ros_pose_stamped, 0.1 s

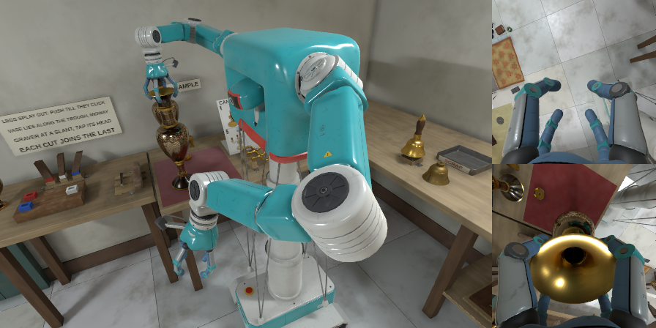R 332 -372 424, 1 2 -100, 34 94 2, 90, tips 0 -55 122, 47 0 121, 0 49 122, -47 0 121. L 393 283 204, 34 -1 -94, 42 -90 16, 56, tips 0 35 123, 34 0 123, 0 -34 123, -34 0 123. Base. Camera 391 737 735, -27 -80 -53, -92 37 -9
right_pose: {position: {x: 0.3321, y: -0.3721, z: 0.4244}, orientation: {x: 0.174, y: 0.985, z: 0.010, w: 0.004}}
right_gripper: {position: 0.0905}
right_thumb: {thumb_x: 0.0000, thumb_y: -0.0548, thumb_z: 0.1224}
right_index: {index_x: 0.0466, index_y: 0.0000, index_z: 0.1208}
right_middle: {middle_x: 0.0000, middle_y: 0.0491, middle_z: 0.1218}
right_ring: {ring_x: -0.0465, ring_y: 0.0000, ring_z: 0.1207}
left_pose: {position: {x: 0.3933, y: 0.2826, z: 0.2041}, orientation: {x: 0.959, y: 0.224, z: 0.167, w: 0.043}}
left_gripper: {position: 0.0559}
left_thumb: {thumb_x: 0.0000, thumb_y: 0.0350, thumb_z: 0.1229}
left_index: {index_x: 0.0343, index_y: 0.0000, index_z: 0.1233}
left_middle: {middle_x: 0.0000, middle_y: -0.0343, middle_z: 0.1230}
left_ring: {ring_x: -0.0343, ring_y: 0.0000, ring_z: 0.1233}
base: {forward: 0.0000, left: 0.0000, turn_left: 0.000}

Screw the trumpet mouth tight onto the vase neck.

right_pose: {position: {x: 0.3304, y: -0.3712, z: 0.4231}, orientation: {x: 0.409, y: 0.913, z: 0.006, w: 0.008}}
right_gripper: {position: 0.0753}
right_thumb: {thumb_x: 0.0000, thumb_y: -0.0275, thumb_z: 0.1204}
right_index: {index_x: 0.0087, index_y: -0.0120, index_z: 0.1119}
right_middle: {middle_x: 0.0000, middle_y: 0.0170, middle_z: 0.1168}
right_ring: {ring_x: -0.0086, ring_y: -0.0120, ring_z: 0.1118}
left_pose: {position: {x: 0.3934, y: 0.2826, z: 0.2043}, orientation: {x: 0.959, y: 0.224, z: 0.167, w: 0.043}}
left_gripper: {position: 0.0560}
left_thumb: {thumb_x: 0.0000, thumb_y: 0.0351, thumb_z: 0.1229}
left_index: {index_x: 0.0342, index_y: 0.0000, index_z: 0.1234}
left_middle: {middle_x: 0.0000, middle_y: -0.0339, middle_z: 0.1233}
left_ring: {ring_x: -0.0342, ring_y: 0.0000, ring_z: 0.1234}
